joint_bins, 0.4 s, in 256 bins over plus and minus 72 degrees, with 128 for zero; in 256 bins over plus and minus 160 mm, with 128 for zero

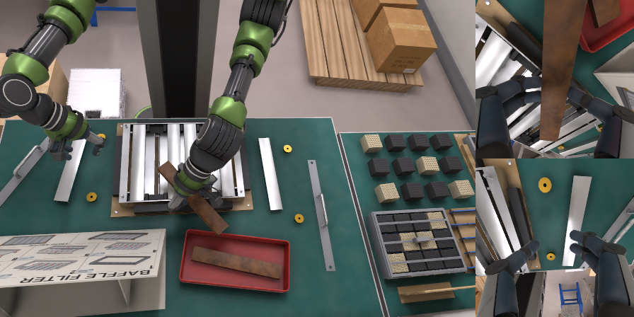R joints 18 -12 104 39 -104 77, 372 -246 95, 1 0 -100, 0 -100 0, 46, tips 0 -32 145, 12 31 146, -12 31 147. L joints -21 3 86 23 -54 143, 495 24 70, -1 0 -100, 64 -77 0, 31, tips 0 24 128, 12 -24 131, -12 -24 130. Torso joints 779. Base. Camera 787 3 877, -44 16 -88, 9 99 14

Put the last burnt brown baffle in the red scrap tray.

128 128 128 128 128 128 94 128 128 128 128 128 128 128 128 128 142 144 107 122 137 139 33 128 128 128 128 128 128 128 128 128 128 128 128 128
